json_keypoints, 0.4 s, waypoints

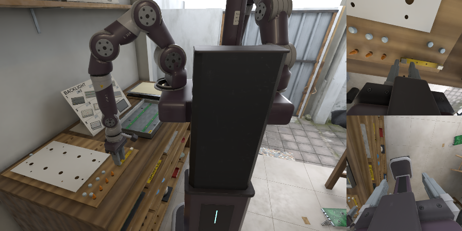R 334 -103 267, 0 0 -100, 0 -100 0, 94. L -21 423 49, 0 -1 -100, 97 -25 0, 28. Base. Camera -628 131 637, 87 6 -50, 6 -100 -1
{"right": {"points": [333.7, -103.4, 387.0, 333.5, -46.5, 267.0, 333.5, -160.5, 267.1]}, "left": {"points": [-21.0, 424.3, 168.7, 2.5, 417.3, 48.9, -43.9, 429.3, 48.6]}, "base": [0.0, 0.0, 0.000]}

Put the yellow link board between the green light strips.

{"right": {"points": [333.4, -102.5, 387.1, 333.3, -45.6, 267.1, 333.3, -159.6, 267.2]}, "left": {"points": [-22.2, 423.8, 152.5, 1.5, 417.5, 32.7, -44.9, 429.5, 32.4]}}
